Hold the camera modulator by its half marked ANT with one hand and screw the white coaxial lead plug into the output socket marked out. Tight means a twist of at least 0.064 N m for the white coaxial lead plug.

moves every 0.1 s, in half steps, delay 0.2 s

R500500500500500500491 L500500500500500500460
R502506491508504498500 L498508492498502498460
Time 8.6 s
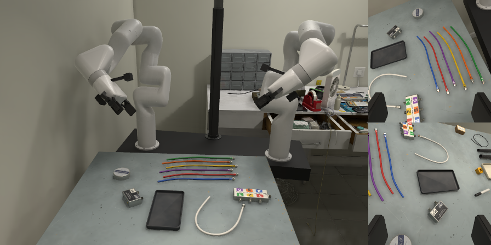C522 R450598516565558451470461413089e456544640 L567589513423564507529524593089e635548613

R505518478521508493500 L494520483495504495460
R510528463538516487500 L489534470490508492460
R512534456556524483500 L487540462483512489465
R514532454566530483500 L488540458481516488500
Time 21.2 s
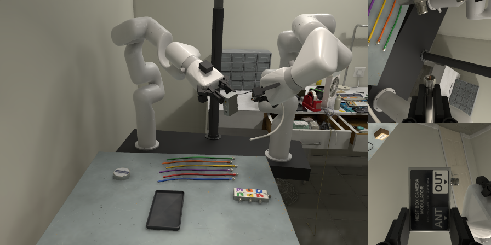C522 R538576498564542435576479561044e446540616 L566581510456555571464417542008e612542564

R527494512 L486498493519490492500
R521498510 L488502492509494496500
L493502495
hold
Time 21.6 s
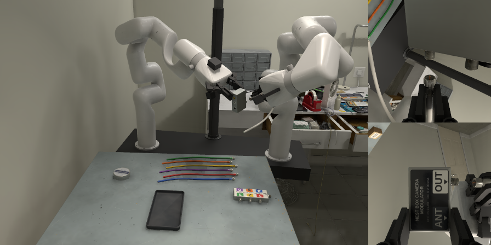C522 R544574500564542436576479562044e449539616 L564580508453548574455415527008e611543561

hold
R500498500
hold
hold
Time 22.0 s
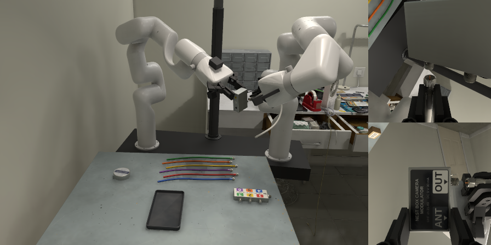C522 R545574501564542436576479562044e449539616 L563580508453548574455415527008e611543561

R500500500
L495502497502502498500
L492502494
L490504494
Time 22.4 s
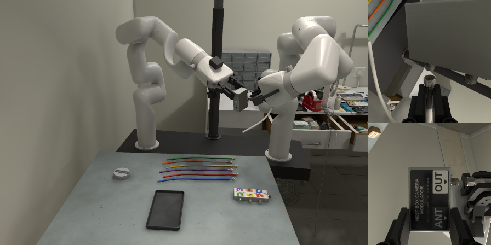C522 R545574501564542436576479562044e449539617 L563580508453548574454415527008e611543560

L495502495
L495502495
L493502495
L495500495
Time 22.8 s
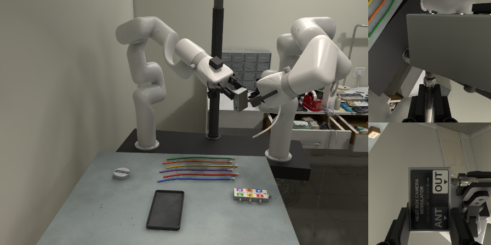C522 R545574501564542435576479562044e449539617 L562581507454548575454415527008e610544559

L495500495
L495500497
L495502497498500498500
L496500499488504491500
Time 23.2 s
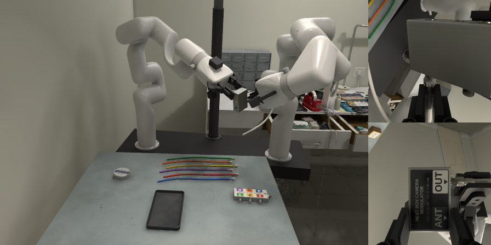C522 R545574500564542435576479561044e449539617 L561581506454548575454415527008e609544558

L496498499477506481500
R503496503500498498500 L496496501470508476500
L498496500467510475500
R505498503 L498498500467510473500
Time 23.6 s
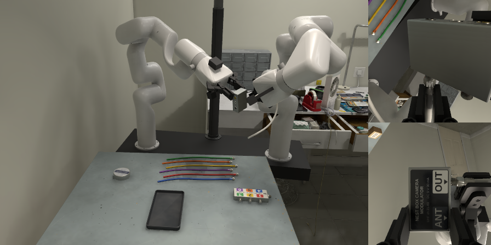C522 R544574500564542435576479561044e449539616 L560581506463562569447425539008e609543561

L498498500467508473500
L496498501467508475500
L498498500467508475500
R505498503 L498498500467510475500
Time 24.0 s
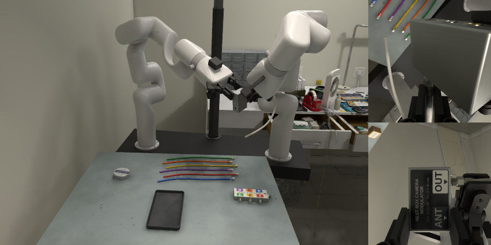C522 R544574500564542436576479562044e449539616 L560580507480581555438446557008e609541567

L498498500470510476500
L501498504480506484500
L505498505
L508498506
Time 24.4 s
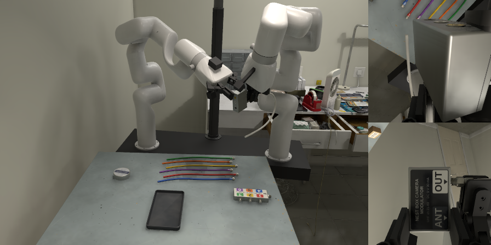C522 R544574500564542436576479562044e449539616 L560580507496592538435469569008e610540572

L508498506
hold
hold
hold
